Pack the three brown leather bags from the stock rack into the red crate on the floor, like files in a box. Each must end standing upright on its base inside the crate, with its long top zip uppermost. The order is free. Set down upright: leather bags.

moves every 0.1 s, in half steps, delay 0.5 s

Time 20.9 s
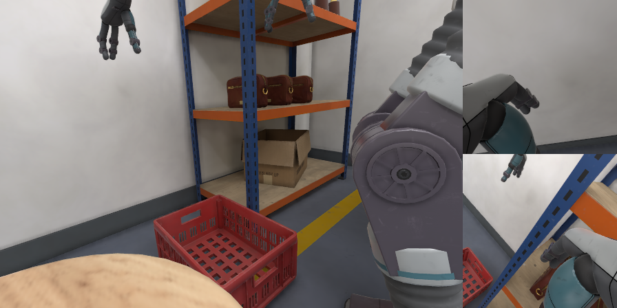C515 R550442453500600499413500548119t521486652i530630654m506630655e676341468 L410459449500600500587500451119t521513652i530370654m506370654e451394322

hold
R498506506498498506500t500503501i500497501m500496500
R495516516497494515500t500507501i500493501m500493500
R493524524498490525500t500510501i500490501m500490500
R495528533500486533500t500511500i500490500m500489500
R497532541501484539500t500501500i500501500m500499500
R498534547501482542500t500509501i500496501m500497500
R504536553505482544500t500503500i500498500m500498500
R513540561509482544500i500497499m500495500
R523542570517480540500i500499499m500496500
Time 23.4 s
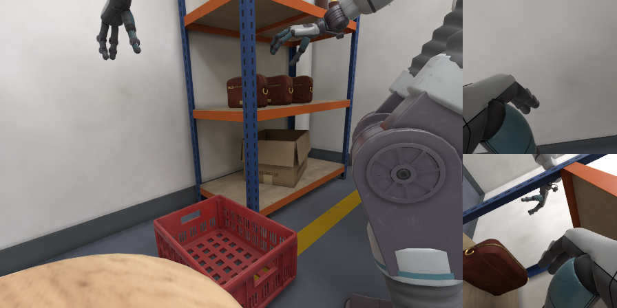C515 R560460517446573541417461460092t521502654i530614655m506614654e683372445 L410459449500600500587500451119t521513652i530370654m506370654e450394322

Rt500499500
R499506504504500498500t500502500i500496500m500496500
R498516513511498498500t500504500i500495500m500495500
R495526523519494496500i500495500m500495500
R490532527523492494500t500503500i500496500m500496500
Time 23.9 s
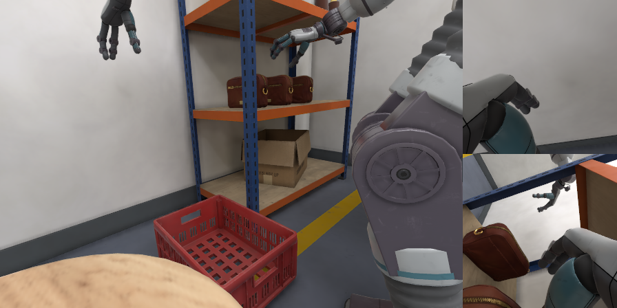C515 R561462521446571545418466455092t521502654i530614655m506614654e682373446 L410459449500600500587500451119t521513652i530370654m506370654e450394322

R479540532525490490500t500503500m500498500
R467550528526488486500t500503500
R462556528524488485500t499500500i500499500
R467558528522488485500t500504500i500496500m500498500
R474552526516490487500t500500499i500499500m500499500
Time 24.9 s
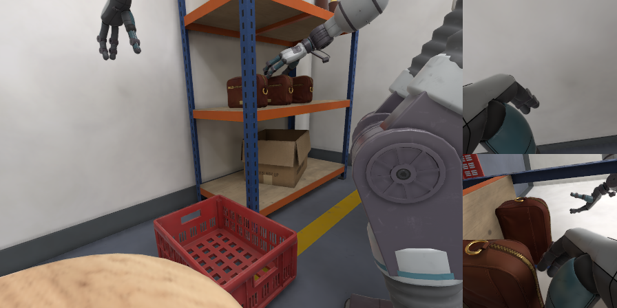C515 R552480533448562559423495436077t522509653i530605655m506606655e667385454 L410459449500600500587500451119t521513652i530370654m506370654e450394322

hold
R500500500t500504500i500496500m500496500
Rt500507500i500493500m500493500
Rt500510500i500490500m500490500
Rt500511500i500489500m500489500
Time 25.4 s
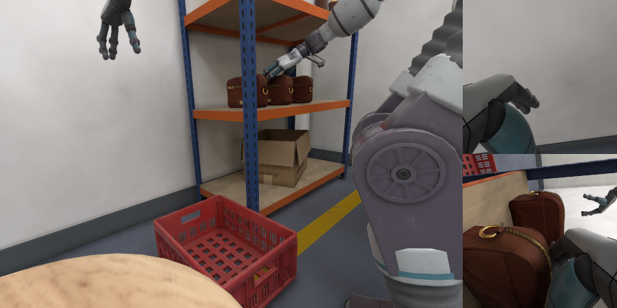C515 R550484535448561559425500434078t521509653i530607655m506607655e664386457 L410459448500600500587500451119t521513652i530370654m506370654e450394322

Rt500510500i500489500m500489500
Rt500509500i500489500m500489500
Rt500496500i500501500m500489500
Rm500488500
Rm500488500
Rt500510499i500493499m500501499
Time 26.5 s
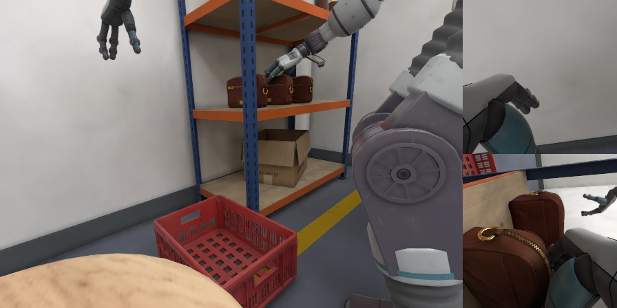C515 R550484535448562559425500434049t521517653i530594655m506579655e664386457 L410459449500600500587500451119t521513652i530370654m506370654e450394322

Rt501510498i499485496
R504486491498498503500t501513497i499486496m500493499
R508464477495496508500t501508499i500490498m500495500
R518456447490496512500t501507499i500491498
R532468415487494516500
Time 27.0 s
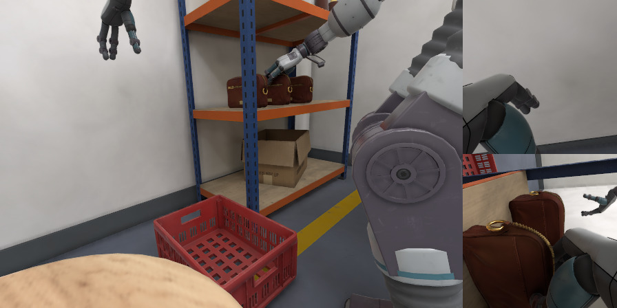C515 R550484535448562559425500434014t522542650i530578652m506576652e664386457 L410459449500600500587500451119t521513652i530370654m506370654e450394322

R544484390486496517500t501511497i500490496m500495497
R550496377490498515500t501514496i500488496m500494497
R549500372492500512500t501517495i500487496e561512392
R549504372495500508500
R546502372497502505500t502519495i500484495m501491497
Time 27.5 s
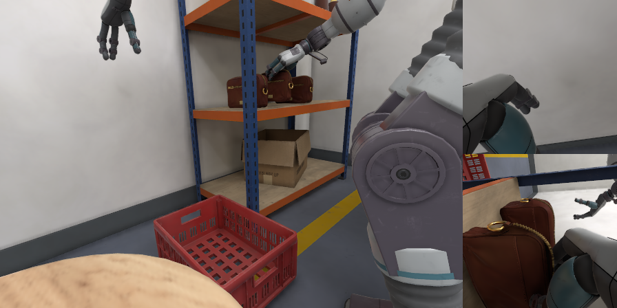C515 R552477527443561555426492433014t522540651i529575653m506574654e672383451 L410459449500600500587500451119t521513652i530370654m506370654e450394322

R542502370497502501500m501490496
R525500368
R506502367497500498500
R480506370497496498500
R460512375494492498500
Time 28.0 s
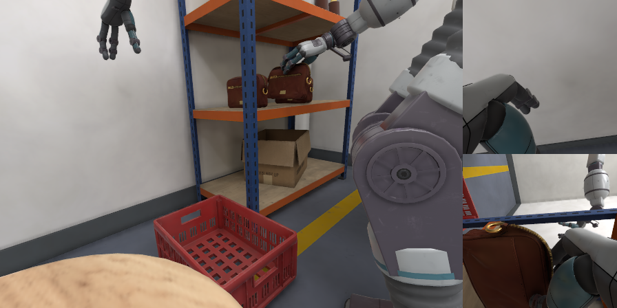C515 R564476495437559550428479433013t522541651i530575654m506574654e688384424 L410458449500600500587500451119t521513652i530370654m506370654e451394322

R444518382494490498500
R437524384494488498500t501518494m500489495
R430526392493484500500
R423528399492482502500
R409532416491482503500e448558540
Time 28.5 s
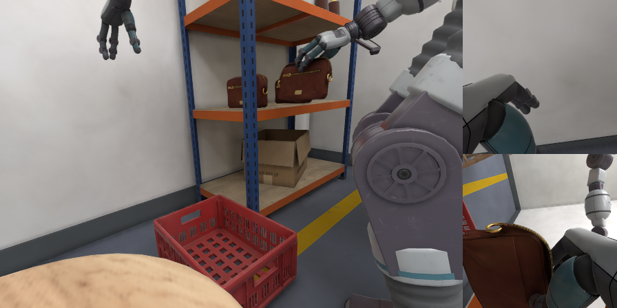C515 R566477461438561549428479434013t522541652i530574654m506574654e695380408 L410458448500600500587500451119t521513652i530370654m506370654e451394322

R393536437492484504500e432572546
R381538470493490503500
R376538500495496504500t501517495m500488494
R371534521496500502500
R370532527494502501500
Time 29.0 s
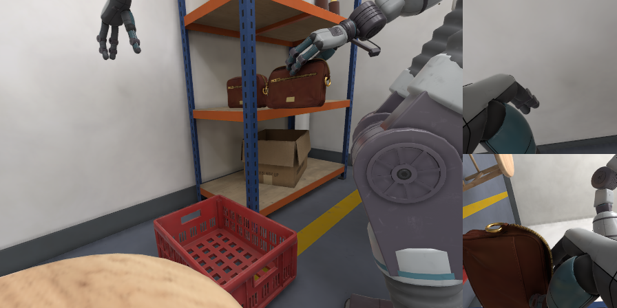C515 R547483432433563538436475427012t522541652i530575654m506574654e688390413 L410459449500600500587500451119t521513652i530370654m506370654e451394322

R369532524494506498500
R368534516491508499500
R368532504489512498500
R369530495488514497500
R373524481490516493500
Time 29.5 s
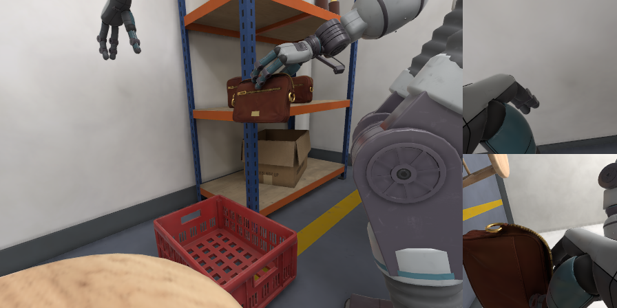C515 R516493428429562532440470425013t522541652i530574654m505574654e664410425 L410459449500600500587500451119t521513652i530370654m506370654e451394322

R379516473493516488500m501487493
R397506463501518484500e381502568
R430500457515522481500
R472502441524526482500
R515512433530530491500e494542417
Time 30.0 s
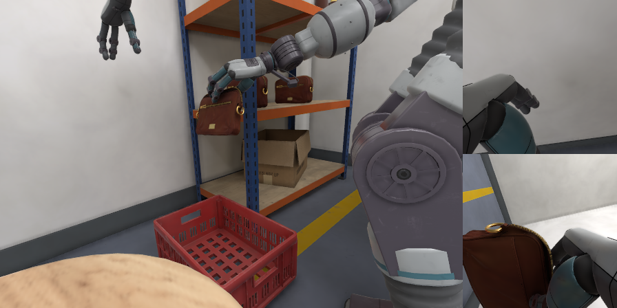C515 R485501429432565533434466433013t521541652i530574654m505574654e640422431 L410459449500600500587500451119t521513652i530370654m506370654e451394322

R549526436529526500500
R568542451522518507500
R575552473515506510500e567516403
R583564490509496511500e562498452
R585566506506486509500e551482507
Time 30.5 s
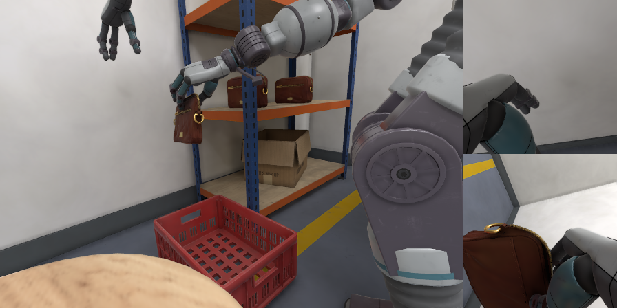C515 R464504418450569552418482446013t521541652i530574654m505573654e615429434 L410459449500600499587500451119t521513652i530370654m506370654e451394322

R580562517501480506500e536472555
R569550526500478500500t501516495m501487493
R557542530499476494500
R538530525499480494500
R518514517
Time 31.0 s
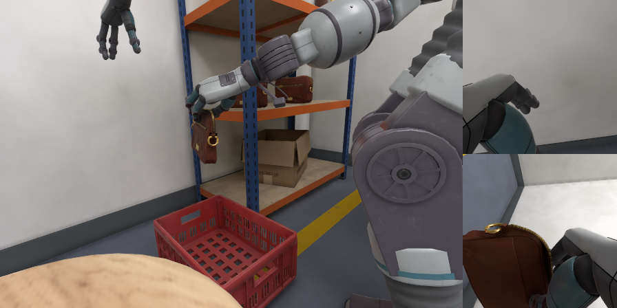C515 R482516410451557566415483451013t521541652i530574654m505573654e630432415 L410459448500600500587500451119t521513652i530370654m506370654e451394322

R505504503
hold
hold
hold
hold
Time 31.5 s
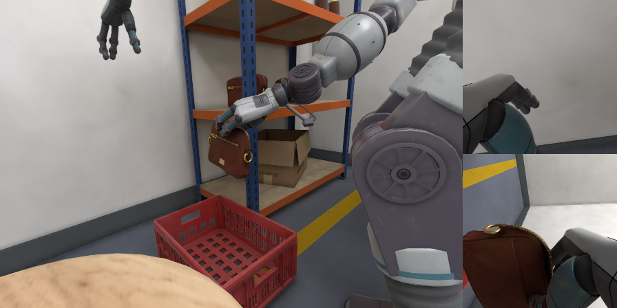C515 R496527415441558556425484436013t521540652i530574654m506573653e632425432 L410459449500600500587500451119t521513652i530370654m506370654e451394322

hold
R499498497
hold
hold
hold
R501504498 L501504498
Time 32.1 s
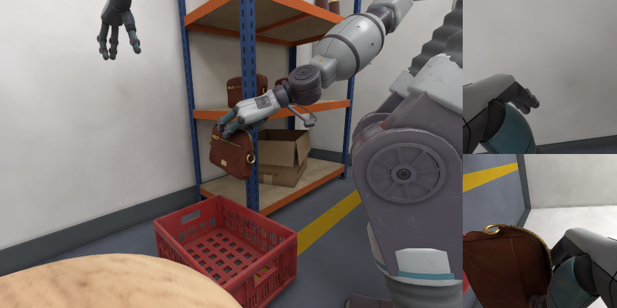C515 R496527415441558555425484436013t521540652i530574654m506573653e632425432 L410459449500600500587500451119t521513652i530370654m506370654e451394322

R504514498498500499500e499510504 L504518498e519538500
R508528496e500522507 L504536498498500499500e532574502
R509542497e501536510 L507552497e536598504
R503546499500500500500e496544509 L501550498500500500500e533596505
R499554502e490546508 L502556501e538594508
R498548499e491544506 L500550500e531582508
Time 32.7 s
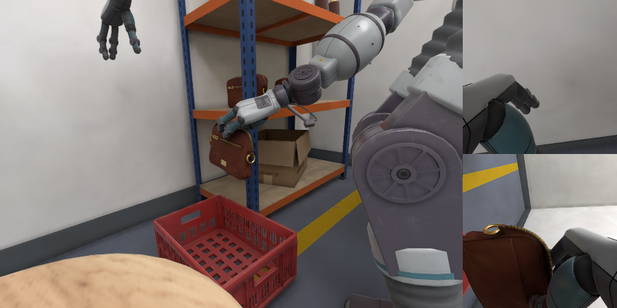C515 R496527415441558555425484436013t521540652i530574654m506573653e632425432 L410459448500600500587500451119t521514652i530370654m506370654e452396322

R500542500e497542505 L500542500e522570507
R499538502e499540504 L500538500e517564507
R500538500e499540504 L500538500e516562508
R497538501e498540506 L499538502e516560508
R497538501e497540505 L499538502e518560509
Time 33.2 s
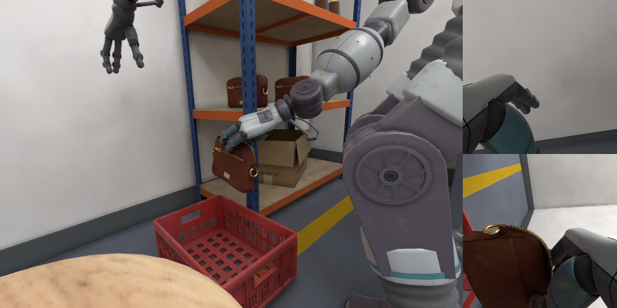C515 R498540414441560555424485436013t521540652i530574654m506573653e630436434 L411473448501600499587498451119t521513652i530370654m506370654e461420323

R499540502e498540503 L499540502e521560509
R499538502e498540503 L499538502e521558509
R498540503502500501500e495540504 L500540500e521558509
R497540501e495540504 L498538499e521558509
R497542501e495540504 L499540502e526560512
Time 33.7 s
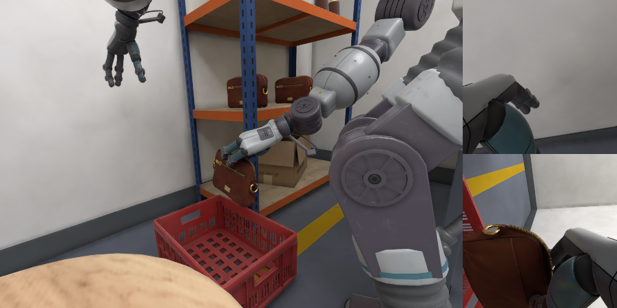C515 R498551414441559555425484436013t521540652i530574654m506573653e630447435 L411483448501600499587499451119t521514652i530370654m506370654e465436325

R496538502e496540507 L499538502e529560514
R498532503e500538507 L499534502e528560516
R497520501e503528507 L497520501e528550516
R497508501e499514504 L497506501501500503500e526530515
Re496502502 Le518510509
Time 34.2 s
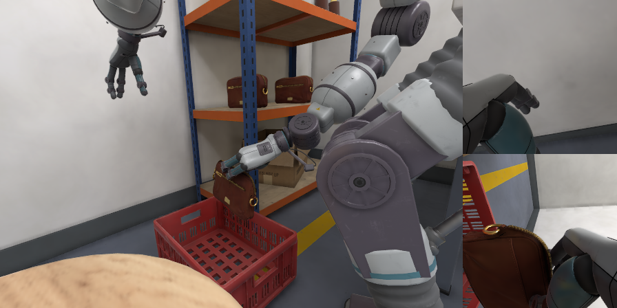C515 R497561414441559555425485436013t521540652i530574654m506573653e628457436 L410493448501600499587499451119t521514652i530370654m506370654e471452327

hold
L501504498
hold
R500504500
R499526502503496495500
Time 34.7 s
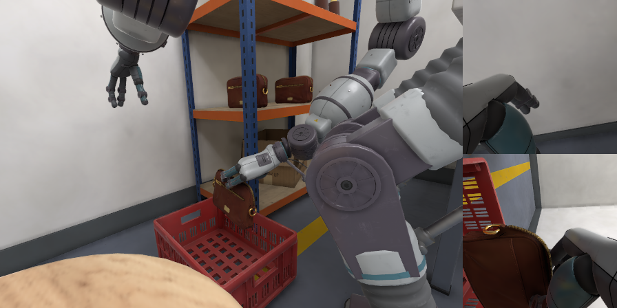C515 R496567415441559555425485436013t521540652i530574654m506573653e628463438 L410499449500600500587500451119t521514652i530370654m506370654e477462331

R498554503504490486500
R500580507507486478500
R502596508507486476500
R502606508504488479500
R503610507502492482500
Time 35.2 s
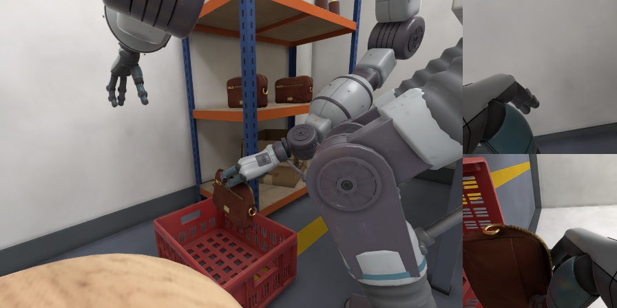C515 R496568415441559555425485436013t521540652i530574654m506573653e627463438 L410499449500600500587500451119t521514652i530370654m506370654e478462331

R507608507500496488500
R508598503
R505578503
R503558502
R503532502
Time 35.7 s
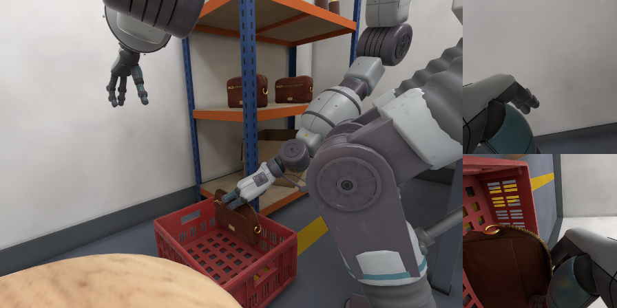C515 R496591417445565553431501427013t521540652i530574654m506573653e612469436 L410499449500600500587500451119t521514652i530370654m506370654e478462331

Rt503517495
Rt505517495i499486495m501490495
hold
Rt504513497i500490497m500493497
R504506501t501504499i501497499m500498499
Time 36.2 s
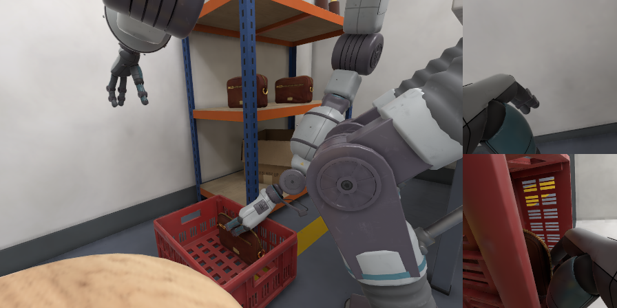C515 R497612418447567552432503427009t520541651i530572653m506569651e595473432 L410499449500600500587500451119t521514652i530370654m506370654e478462331

Rt499500500i501501500m499501500
Rt499499500i500501500m500502500
Ri500501500
Rt500501500m500501500
Rt501500499i500502499m500502500
Rt501494500i500508500m500510501
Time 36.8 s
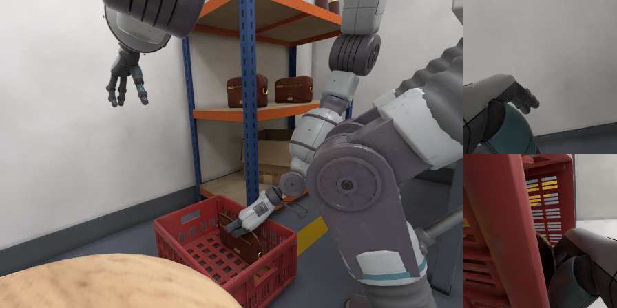C515 R497612418447567552432503427008t520541652i529571653m506568651e594473432 L410499448500600500587500451119t521514652i530370654m506370654e478462331

Rt502488500i500514500m500517502
Rt503483501i500519500m501518502
Rt503481500i500520499m501522501
R502500501t503479500i500519499m500514501
Rt502483499i500506500m499507500
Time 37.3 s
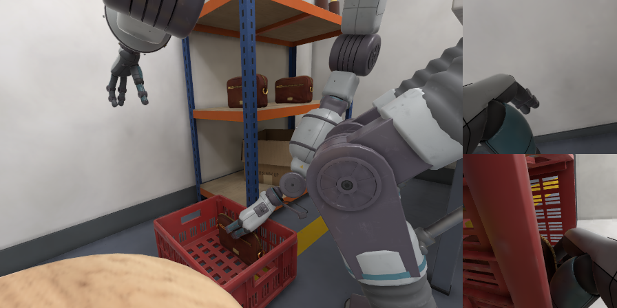C515 R497613418447567552432503427019t519536652i530577654m506573652e594473432 L410499449500600500587500451119t521514652i530370654m506370654e478462331

Rt501488499i500497501m499500500
Rt500495499
Rt499498500
Rt499501500
Rt498502500
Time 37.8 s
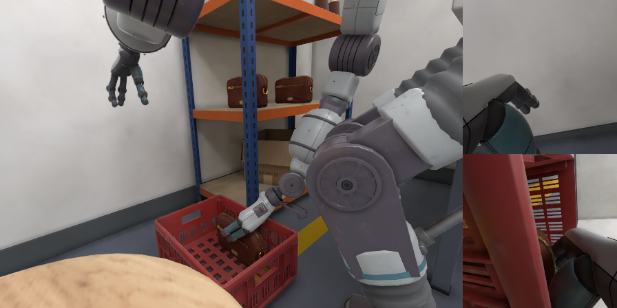C515 R497613418448567552432504427071t523512653i530605653m506601654e594474432 L410499449500600500587500451119t521514652i530370654m506370654e478462331

Rt498504501
Rt498504501
Rt499505501
Rt500505500
Rt501505500
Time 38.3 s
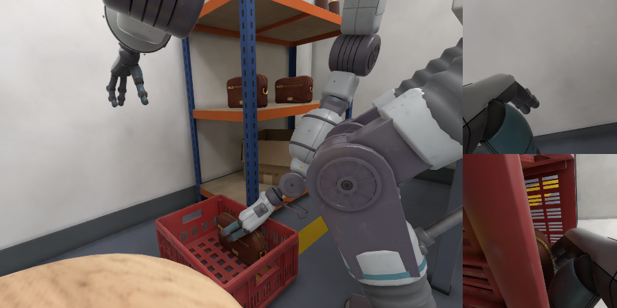C515 R497613418448567552432504427073t523506652i530600654m505600654e594474432 L410499449500600500587500451119t521514652i530370654m506370654e478462331

Rt500504500
R500496500t500503500
R498470499
R497442498500498500500
R495416497503490507500
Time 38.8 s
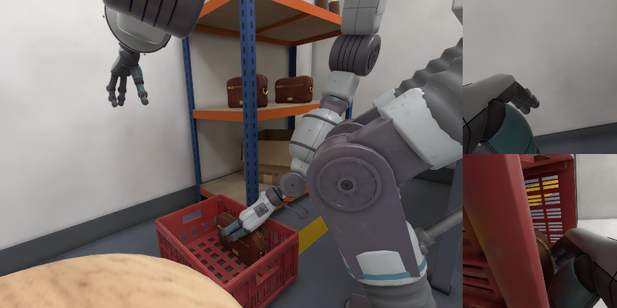C515 R497613418447567552432503427066t521513653i530600654m505600654e594473432 L410499449500600500587500451119t521514652i530370654m506370654e478462331

R493404493507482512500
R488418485515470514500
R480438475523460513500
R472454470528456511500e491484532
R469462467531458508500e491492518 L500500500
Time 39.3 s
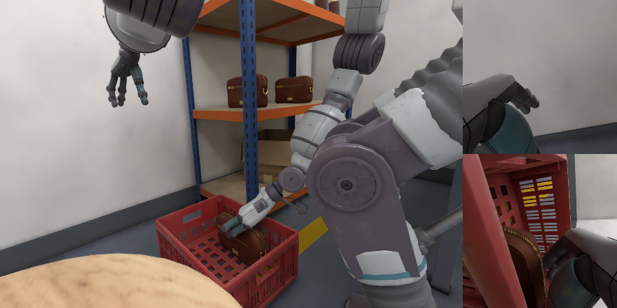C515 R497605418447567551433503426063t521516653i530599654m505600654e604470437 L410499449500600500587500451119t521514652i530370654m506370654e478462331

R466464468534462503500
R464464471536466500500
R471464479532472495500
R477464487524480492500
R486462503519486486500
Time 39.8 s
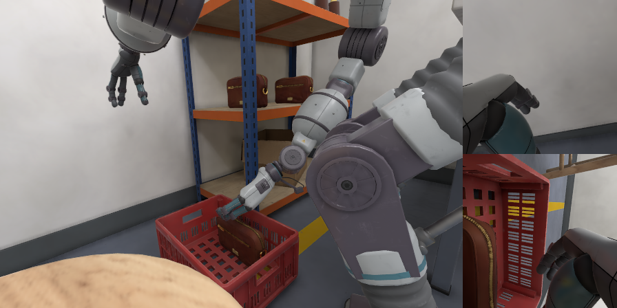C515 R492586412426552542457512410063t521517653i530599654m505600654e607465447 L410499449500600500587500451119t521514652i530370654m506370654e478462331

R498458525514492478500e567528379
R515454546508500467500e552516407
R527446561499508458500e534504453
R546440564492516454500e528494487
R570438561486520455500e533480526
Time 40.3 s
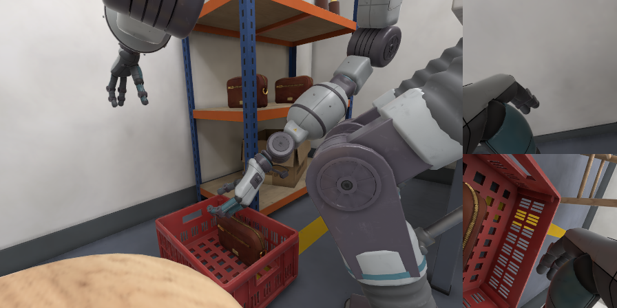C515 R483577406417545535482538409063t521517653i530599654m505600654e618469431 L410499448500600500587500451119t521514652i530370654m506370654e478462331

R591440550480522458500e542466549
R602442545476522460500e550458555
R606444539473522465500e554452552
R608444535470522469500
R600444537468526472500
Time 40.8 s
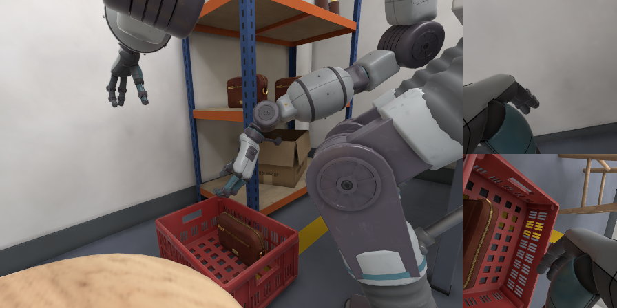C515 R492564418437569536494542409063t521517653i530599654m505600654e629469423 L410499449500600500587500451119t521514652i530370654m506370654e478462331

R576444541466530475500
R551442546464534479500
R532436550461536484500
R525426557461536491500
R523412563461534498500
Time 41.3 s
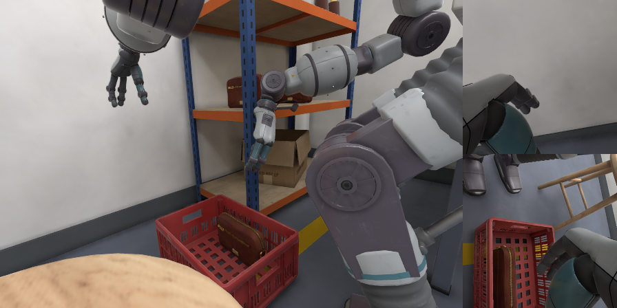C515 R520549429468591526487523404063t521517653i530599654m505600654e644456435 L410499448500600500587500451119t521514652i530370654m506370654e478462331

R524398569466528501500
R529392569472520503500e535456523
R532394571480514506500e536454519
R538398573490510508500e541450515
R538414580500510507500e538454511
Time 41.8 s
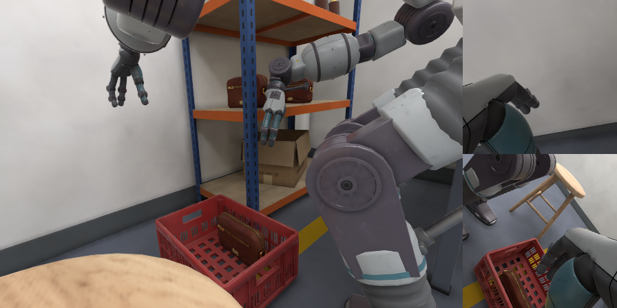C515 R533532441485599501461495408062t521517653i530599654m505600654e652447442 L410499449500600500587500451119t521514652i530370654m506370654e478462331

R528440588507510507500e527468506
R512464587512512508500
R497480574512514508500
R490492551510512507500
R492498526
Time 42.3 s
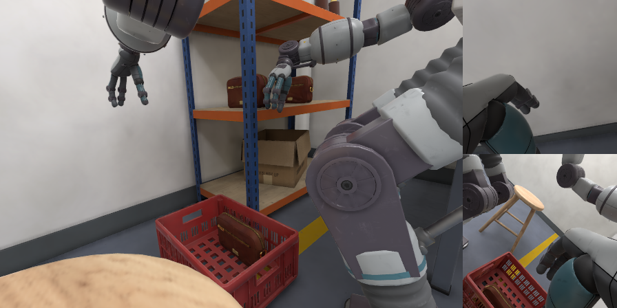C515 R542505459479597486450477417062t521517653i530599654m505600654e662434446 L410499449500600500587500451119t521514652i530370654m506370654e478462331

hold
hold
hold
Rt500496500i500503500m500503500
Rt500493500i500507500m500507500
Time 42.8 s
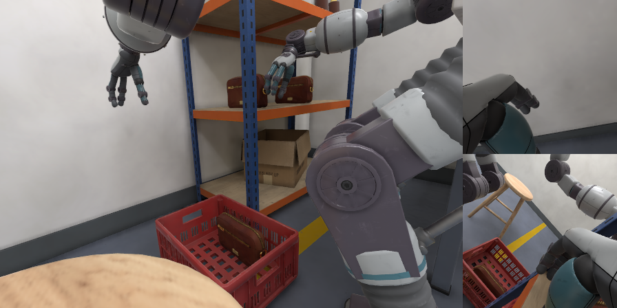C515 R544498477472596497443481420062t521517653i530599654m505600654e663433447 L410499449500600500587500451119t521514652i530370654m506370654e478462331

Rt500490500i500509500m500509500
Rt500493500
hold
hold
R495490504500502500500
R487470513499504502500
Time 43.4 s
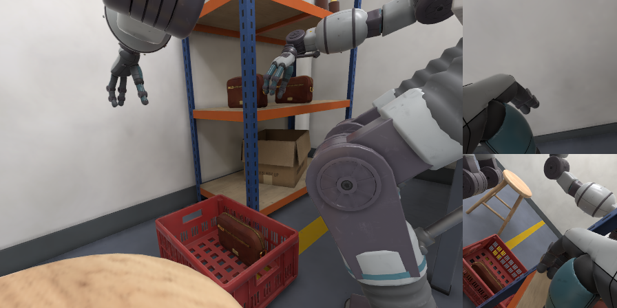C515 R544498478472596497443481420075t521511653i530606654m505606654e663433447 L410499449500600500587500451119t521514652i530370654m506370654e478462331

R471456529501508503500
R452458547502514504500
R437468564507520504500e464514526
R430476574511522509500
R430484574513524513500
R435488570515522514500
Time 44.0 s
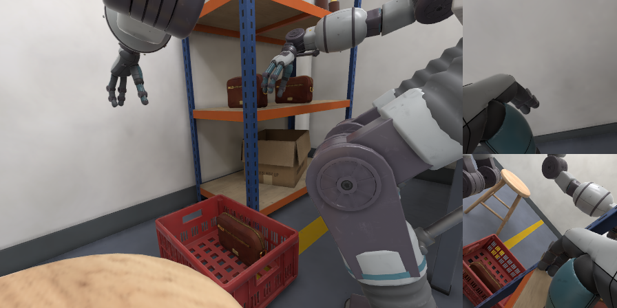C515 R542494480471596497442480421081t521507653i530609654m505609654e662432449 L410499449500600500587500451119t521514652i530370654m506370654e478462331

R447488559515518514500
R460484546515512514500
R474484528511508512500
R488490514
hold
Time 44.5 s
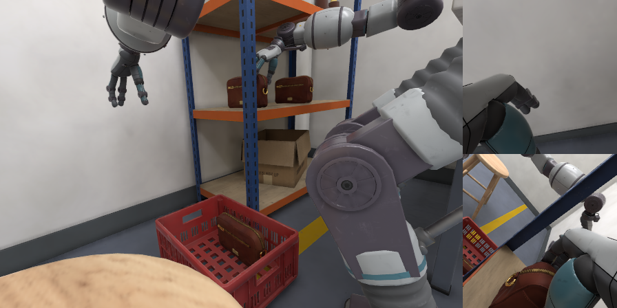C515 R525487497466593510430481432081t521507653i530609654m505609654e652436455 L410499449500600500587500451119t521514652i530370654m506370654e478462331

hold
hold
hold
hold
hold
